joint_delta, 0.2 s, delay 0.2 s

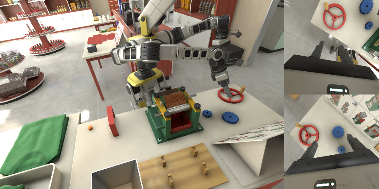R joints 109 -5 -110 71 -83 52 39, 525 148 186, 38 32 -87, 63 -77 0, 96. L joints 129 83 -107 128 -82 96 48, 344 327 233, 21 1 -98, 4 -100 0, 50. Torso joints 380. Base. Camera 809 -487 661, -69 35 -63, 52 85 -11

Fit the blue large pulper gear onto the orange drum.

R482494492484493490493500 L476486488482486478481504
